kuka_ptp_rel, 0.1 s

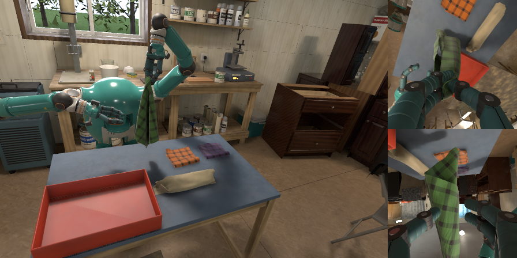R joints 102 85 -45 126 126 -35 -110, 444 -22 246, 14 92 -36, -99 15 1, 35, tips 0 -27 146, 12 26 147, -12 26 147. L joints 164 60 -72 73 -62 114 86, 471 120 434, 24 -18 -95, 88 45 14, 0, tips 0 1 145, 12 -5 148, -12 -6 147. Torso joints 321. Base. Camera 1376 -113 689, -79 40 -46, 40 91 11

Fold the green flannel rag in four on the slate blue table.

R: PTP_REL {A1 2.32, A2 -0.02, A3 -2.09, A4 0.89, A5 -4.02, A6 0.97, A7 5.06}
R: GRIP(35.2)
L: PTP_REL {A1 -0.04, A2 0.18, A3 -0.30, A4 0.01, A5 -0.10, A6 -0.41, A7 2.10}
